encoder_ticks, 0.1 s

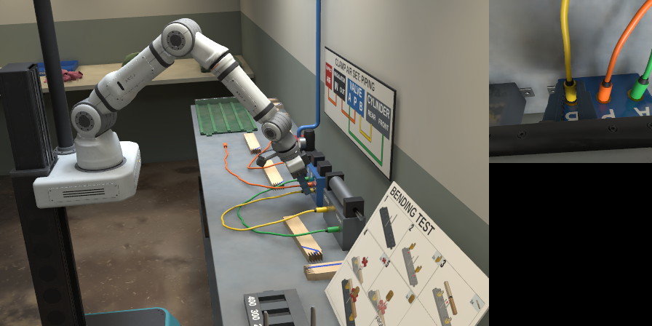R joints 21 47 92 24 21 -44, 695 -209 53, 39 1 -92, -3 100 0, 13. Torso joints 560. Base. Camera 380 -1756 755, 8 93 -36, 99 -10 -4
2287,2585,3095,2323,2291,1548,13,560,0,0,2048

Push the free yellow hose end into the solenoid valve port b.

2282,2600,3071,2338,2283,1539,0,560,0,0,2048
